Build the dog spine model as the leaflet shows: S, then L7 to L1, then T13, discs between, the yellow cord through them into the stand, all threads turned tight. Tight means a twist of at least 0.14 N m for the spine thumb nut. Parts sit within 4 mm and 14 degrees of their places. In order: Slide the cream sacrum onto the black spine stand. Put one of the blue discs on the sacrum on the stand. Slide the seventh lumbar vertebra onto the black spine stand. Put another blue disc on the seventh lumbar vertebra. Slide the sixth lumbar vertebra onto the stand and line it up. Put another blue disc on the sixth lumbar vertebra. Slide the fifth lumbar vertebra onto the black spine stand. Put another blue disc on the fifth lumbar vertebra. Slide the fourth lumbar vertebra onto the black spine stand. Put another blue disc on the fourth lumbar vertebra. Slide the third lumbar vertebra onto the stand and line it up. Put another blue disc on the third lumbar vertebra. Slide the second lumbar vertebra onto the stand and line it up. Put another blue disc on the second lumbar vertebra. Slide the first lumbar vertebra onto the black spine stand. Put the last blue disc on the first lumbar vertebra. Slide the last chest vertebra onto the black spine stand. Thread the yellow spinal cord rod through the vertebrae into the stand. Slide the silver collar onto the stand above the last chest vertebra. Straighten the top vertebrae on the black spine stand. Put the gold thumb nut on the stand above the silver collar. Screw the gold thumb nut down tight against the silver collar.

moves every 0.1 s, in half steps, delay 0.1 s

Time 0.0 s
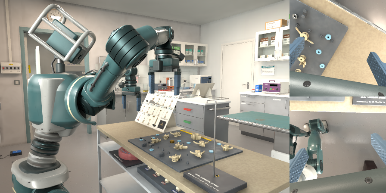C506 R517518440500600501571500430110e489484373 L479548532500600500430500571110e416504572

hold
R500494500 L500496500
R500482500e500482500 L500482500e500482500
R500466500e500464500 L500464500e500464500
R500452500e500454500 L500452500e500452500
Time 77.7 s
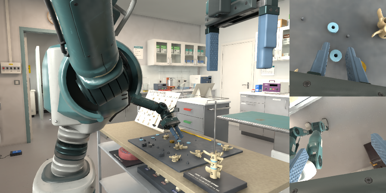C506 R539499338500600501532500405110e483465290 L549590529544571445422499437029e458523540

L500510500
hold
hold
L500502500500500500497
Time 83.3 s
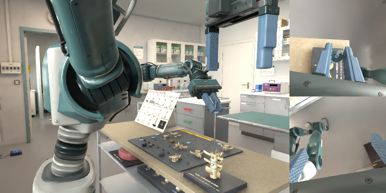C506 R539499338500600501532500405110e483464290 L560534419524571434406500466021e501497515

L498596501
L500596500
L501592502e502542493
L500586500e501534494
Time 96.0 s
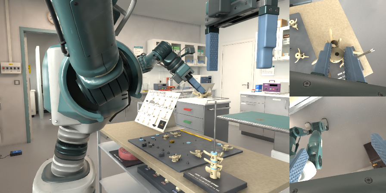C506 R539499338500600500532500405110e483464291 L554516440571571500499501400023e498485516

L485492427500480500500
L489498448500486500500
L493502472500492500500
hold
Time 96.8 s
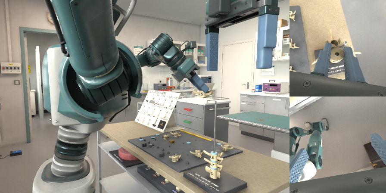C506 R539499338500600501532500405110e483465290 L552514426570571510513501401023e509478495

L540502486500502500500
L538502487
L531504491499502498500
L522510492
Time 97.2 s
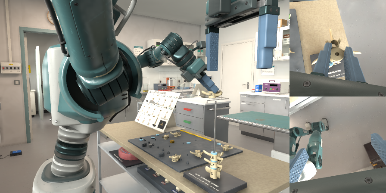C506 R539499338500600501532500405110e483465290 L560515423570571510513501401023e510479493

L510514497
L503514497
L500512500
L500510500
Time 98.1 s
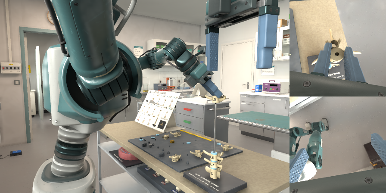C506 R539499338500600501532500405110e483465290 L562519422570571509512501401023e511481492

L500546500
L500570500500502500500
L500584500
L500592500
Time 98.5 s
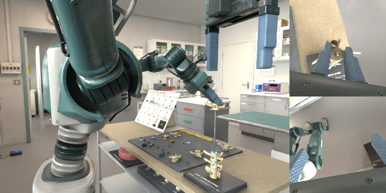C506 R539499338500600501532500405110e483465290 L562527422570571509512501401023e512486492

L500594500500502500500e507544499
L500594500e506542501
L500592500
L500582500
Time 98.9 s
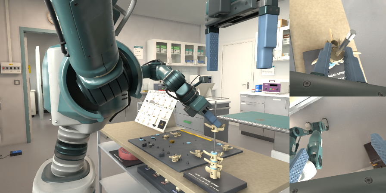C506 R539499338500600501532500405110e483465290 L562547422571570508510501401023e514495492

L500570500500502500500
L499548498
L499530498
L500514500
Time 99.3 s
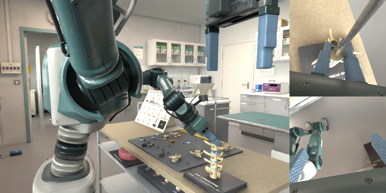C506 R539499338500600501532500405110e483465290 L562561422571570507510500400023e515504491

L500504500
hold
hold
L500500500498500501510
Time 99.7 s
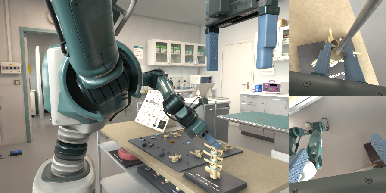C506 R539499338500600501532500405110e483465290 L562563422571570507509500400023e515505491

hold
L500500500500500500500
hold
L497498500
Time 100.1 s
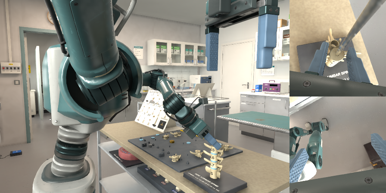C506 R539499338500600501532500405110e483465290 L562563422570571507509500400033e515505491

L484486500
L466470499500500500509
L448466516e492472519
L439470539501498502500
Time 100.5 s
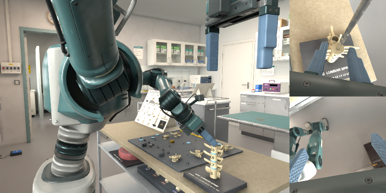C506 R539499338500600501532500405110e483465290 L558560422571571507509500400034e514504491

L448490570500496500500
L461510592500494500500
L487522602500494500500
L511526604501494502500e447498581
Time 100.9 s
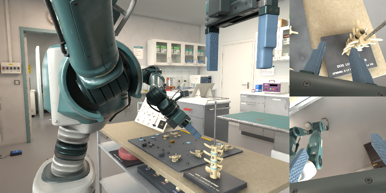C506 R539499338500600501532501405110e483465290 L547558438570571509512500401042e509501504

L536526599501494502500
L554522593500494500500
L563520588500494500500
L566520588500494500500e467500532
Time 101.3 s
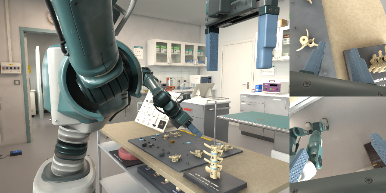C506 R539499338500600501532501405110e483464290 L556563458570571512516500401042e498501519

L566520586500494500500e471500528
L566520586e476500522
L566520586500496500500
L566520586500494500500
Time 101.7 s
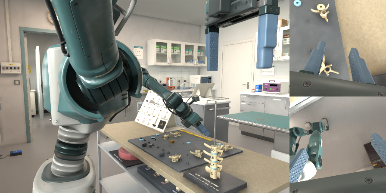C506 R539498338500600501532500405110e483464290 L568567474569571514520500402042e492501525

L566520586500494500500
L565520584500496500500e503506497
L566520586500496500500e511504491
L566520583502494499500e513510487
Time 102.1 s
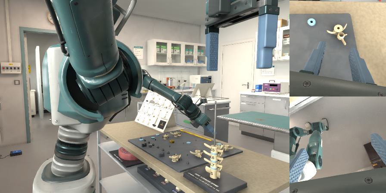C506 R539498338500600501532500405110e483464290 L584572494568571517523501403042e491503526

L561526576e519516482
L558530572500496500500
L550540562500496500500
L540548550499496498500
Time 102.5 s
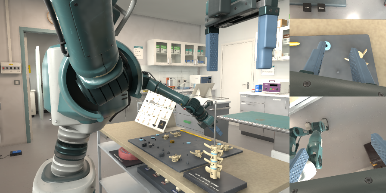C506 R539499338500600501532500405110e483465290 L597578511567571520527501404042e495506523

L525552531500496500500
L513548513
L504530499
L499514498
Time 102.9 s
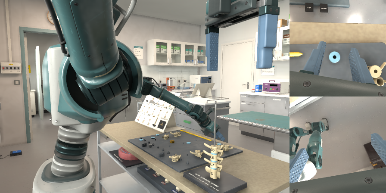C506 R539499338500600501532500405110e483465290 L602588516567572521529501404042e499514517

hold
hold
L502514499500500500497
L503526500
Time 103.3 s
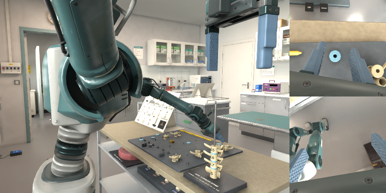C506 R539499338500600501532500405110e483465290 L602589516567571521529501404042e499515517

L503526500500500500497
L501516502500500500497
L499510498
L499504498500500500497
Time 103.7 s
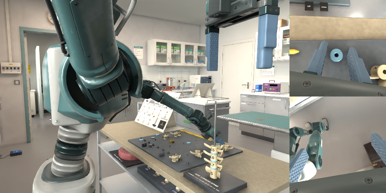C506 R539499338500600501532500405110e483465290 L602594516567572521529501404036e500518515

hold
L500502500500500500497
hold
L500502500500500500497
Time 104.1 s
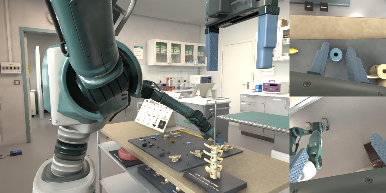C506 R539499338500600501532500405110e483465290 L602594516567571521529501404030e500518515

hold
L500502500500500500497
hold
L500502500500500500497
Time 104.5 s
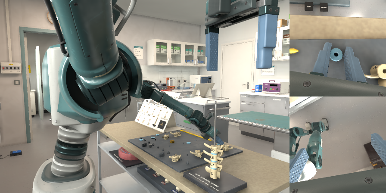C506 R539499338500600501532500405110e483465290 L602594516567571521529501404024e500518515

hold
L500502500500500500497
hold
L501498502500500500497
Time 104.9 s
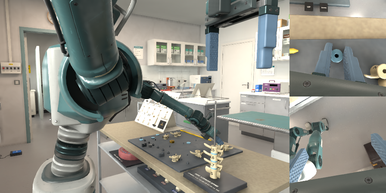C506 R539499338500600501532500405110e483465290 L602594516567571521529501404021e500518515

L501478502
L499452498e497462515
L494426487500506500497
L490416472500514500500
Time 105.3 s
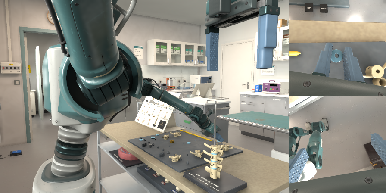C506 R539499338500600501532500405110e483465290 L602587516567571521528501404021e499515516

L482416455498522501500
L475422440498530501500
L471428429500534500500e472444525
L469434423500538500500
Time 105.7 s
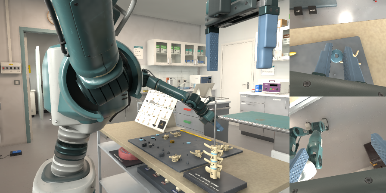C506 R539499338500600501532500405110e483465291 L597570506570571508511500401021e494503523

L469436420501538502500
L469438420500538500500
L468438418500540500500
L467440421498540501500
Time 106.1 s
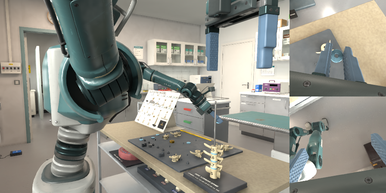C506 R539499338500600501532501405110e483465291 L591556489569571489484501401021e489493527

L466438419498540501500
L467440421500538500500
L466438419500540500500
L466438419500540500500
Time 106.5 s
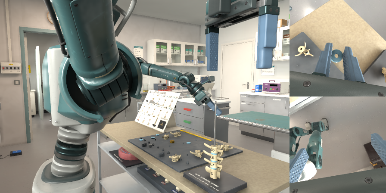C506 R539499338500600501532500405110e483465291 L583543472563571470456501410021e486487528

L467438421500538500500e505486493
L466440419500538500500e510486490
L465442421498540501500e513490487
L463444422498540501500
